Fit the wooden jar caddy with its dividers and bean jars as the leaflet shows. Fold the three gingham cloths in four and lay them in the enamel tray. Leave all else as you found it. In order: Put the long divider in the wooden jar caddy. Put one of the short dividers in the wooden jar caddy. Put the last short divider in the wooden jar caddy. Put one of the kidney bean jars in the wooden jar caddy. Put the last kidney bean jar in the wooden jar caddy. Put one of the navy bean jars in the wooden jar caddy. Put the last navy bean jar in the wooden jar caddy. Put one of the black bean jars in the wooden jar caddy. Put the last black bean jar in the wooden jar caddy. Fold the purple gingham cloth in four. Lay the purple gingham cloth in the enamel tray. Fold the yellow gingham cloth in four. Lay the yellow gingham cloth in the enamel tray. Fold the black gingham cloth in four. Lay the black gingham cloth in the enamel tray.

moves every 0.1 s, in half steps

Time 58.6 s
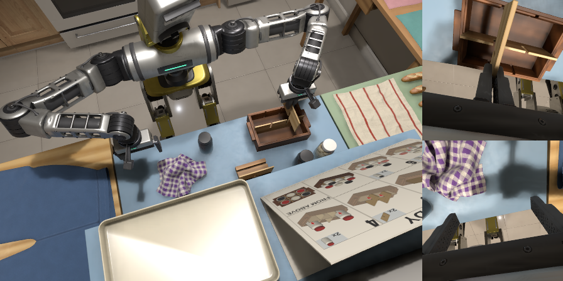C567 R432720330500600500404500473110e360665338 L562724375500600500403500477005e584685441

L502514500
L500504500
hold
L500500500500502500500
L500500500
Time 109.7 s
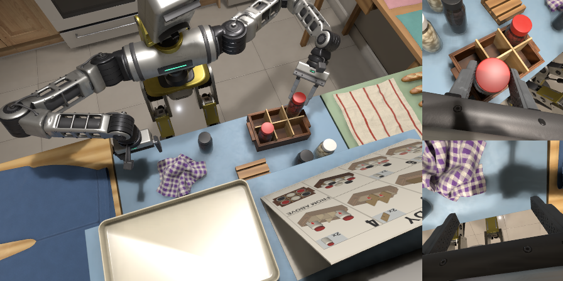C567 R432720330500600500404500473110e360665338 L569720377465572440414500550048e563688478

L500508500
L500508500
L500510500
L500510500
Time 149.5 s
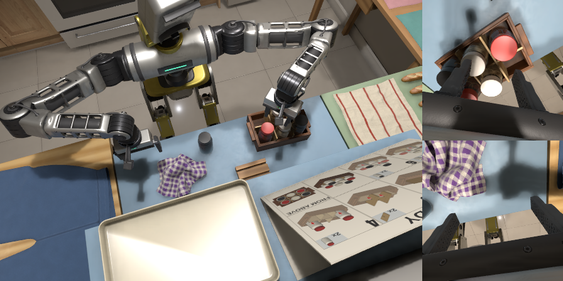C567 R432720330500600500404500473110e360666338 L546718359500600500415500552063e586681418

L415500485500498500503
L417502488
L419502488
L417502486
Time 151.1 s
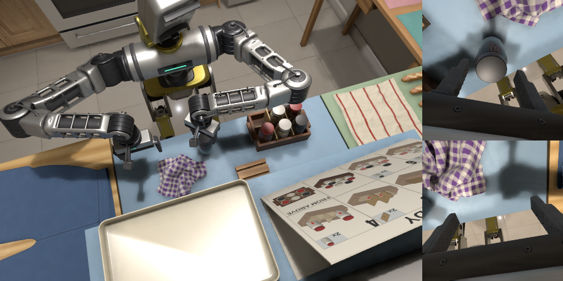C567 R432720330500600500404500473110e360666338 L484732349500600500413500549069e554675364

L502536500
L500518500
hold
hold
L502500500500500498489
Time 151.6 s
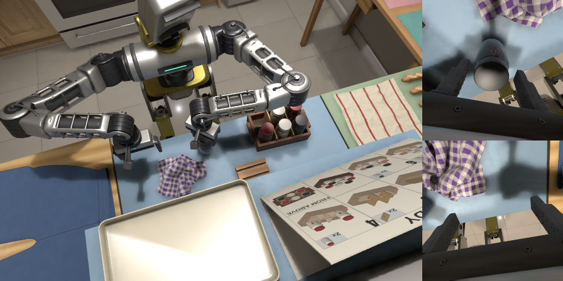C567 R432720330500600500404500473110e360666338 L484735349500600500413500549069e554678364

hold
L500498500500500500500
hold
L502500500
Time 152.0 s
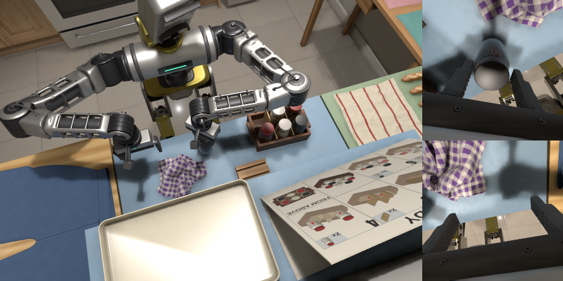C567 R432720330500600500404500473110e360666338 L484735349500600500413500549058e554678364

L502500500500500500490
L500500500
L498500500500500500460
L500500500500500500460
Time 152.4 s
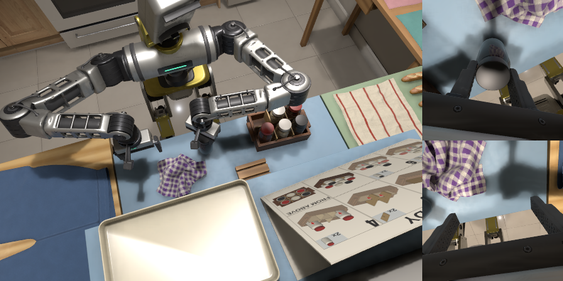C567 R432720330500600500404500473110e360666338 L484735349500600500413500549046e554678364

L500500500500500500490
L500500500500500500490
L500500500500500500490
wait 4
L500488500
L500474500
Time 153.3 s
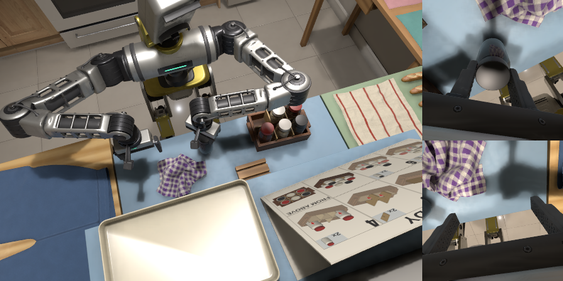C567 R432720330500600500404500473110e360666338 L484733349500600500413500549046e555677364

L498454500
L502440500e502462509
L517436508
L533440516
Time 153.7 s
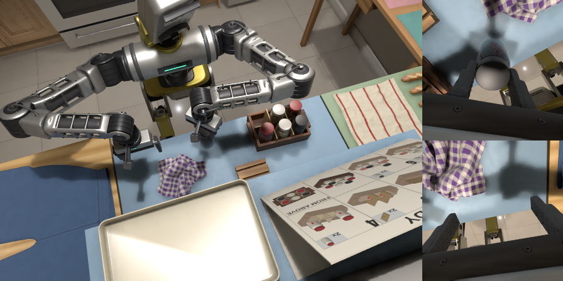C567 R432720330500600500404500473110e360666338 L487721350500600500413500549046e556670366

L551452521500502500500
L560462526500504500500
L563468528
L565470529500502500500
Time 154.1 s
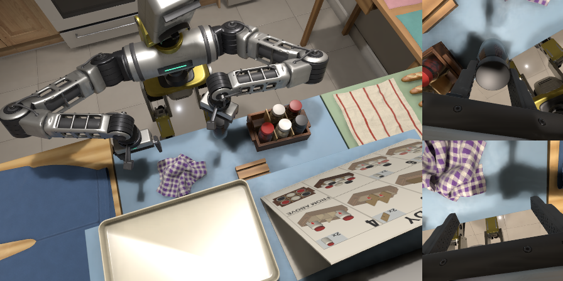C567 R432720330500600500404500473110e360666338 L500713356500600500414500550046e566669377

L565472529
L565474529500502498500
L567478529500502498500
L568484527500502500500
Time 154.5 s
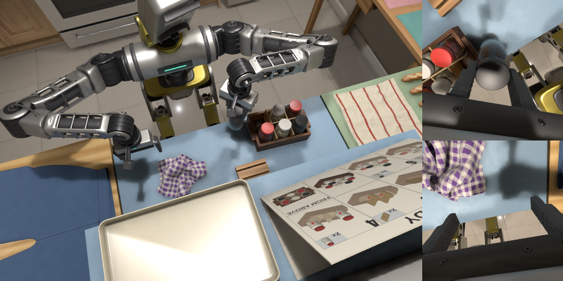C567 R432720330500600500404500473110e360666338 L515708362500600500414500552046e576670391

L570492528500502500500e536512580
L572496528
L571494530
L567498529500502500500
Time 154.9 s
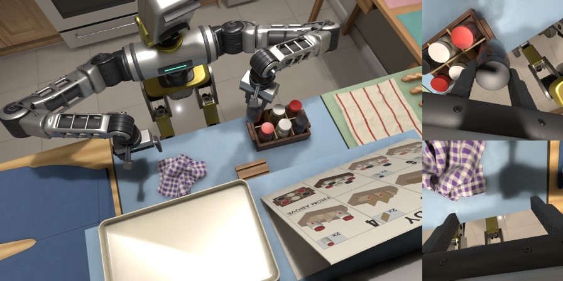C567 R432720330500600500404500473110e360666338 L531707369500600500415500553046e584674409

L554514522
L540530515
L519532506
L506526501
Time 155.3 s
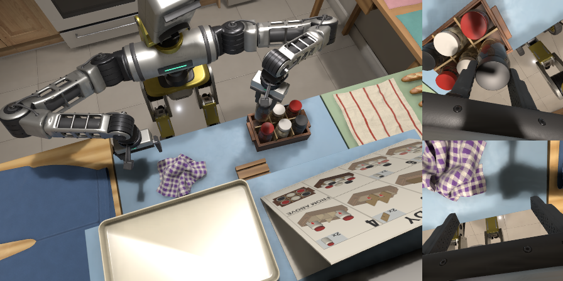C567 R432720330500600500404500473110e360666338 L538713372500600500415500553046e586680421

L500514500
hold
hold
L498498500
L498502500
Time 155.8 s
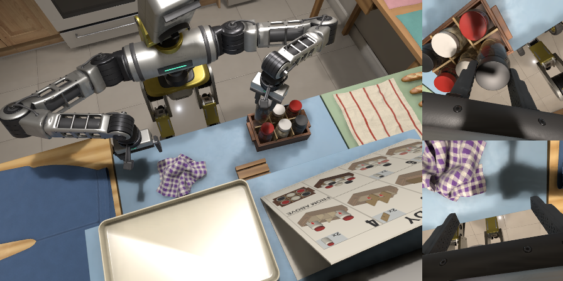C567 R432720330500600500404500473110e360666338 L538714372500600500415500553046e586680421

L500508500500500498500
L500510500
L500508500
L500508500
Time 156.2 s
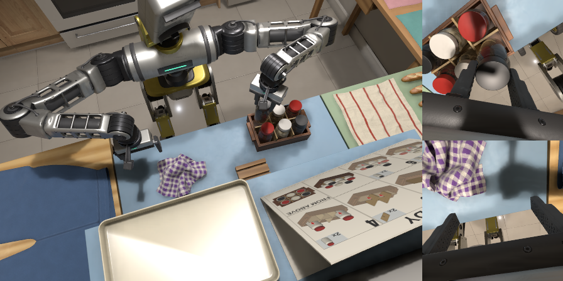C567 R432720330500600500404500473110e360666338 L538716371501600500415501553046e586681421

L500510500
L500510500
L500508500
L500508500
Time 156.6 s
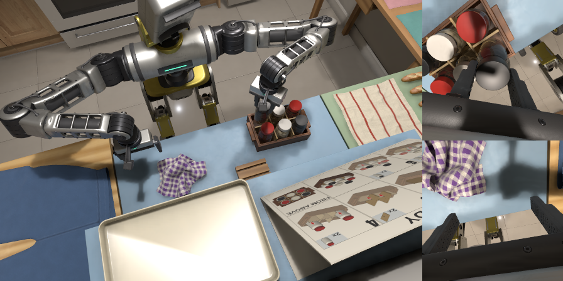C567 R432720330500600500404500473110e360666338 L538719371501600500415501553046e586681422

L500508500
L500508500
L498508500
L498510500
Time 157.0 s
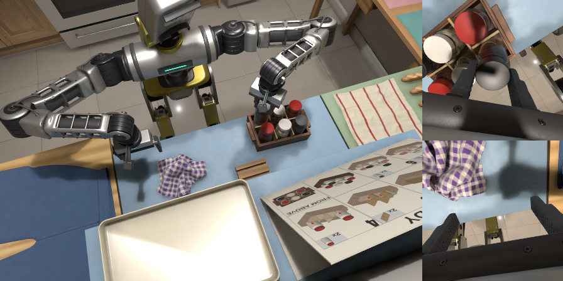C567 R432720330500600500404500473110e360666338 L538721371501600500415501553046e586682422

L500510500
L502508502
L500508500
L500508500
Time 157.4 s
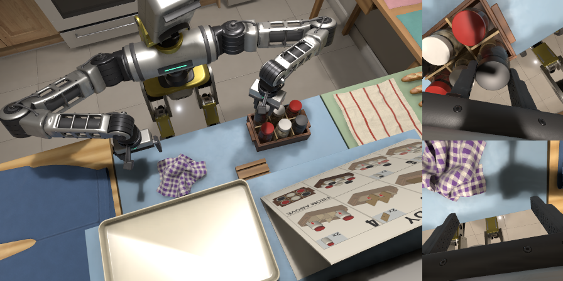C567 R432720330500600500404500473110e360666338 L538723372501600500415501553046e586683423

L500510500
L500510500
L500508500
L500508500
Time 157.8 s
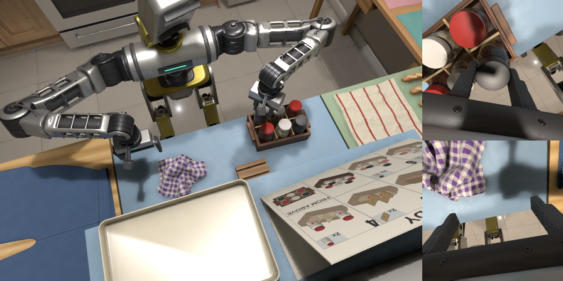C567 R432720330500600500404500473110e360666338 L538726371501600500415501553046e586684423

L500508500
L500508500
L500510500
L500510502
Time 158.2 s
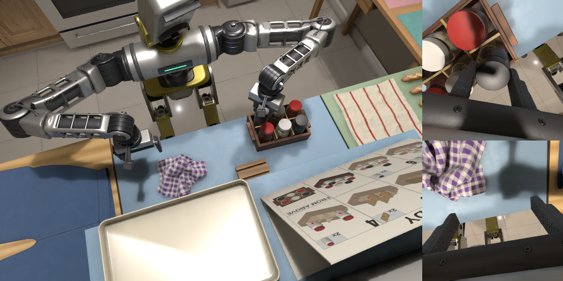C567 R432720330500600500404500473110e360666338 L538728371501600500415501553046e586684424

L500508502
L500508500
L500508500
L498508500
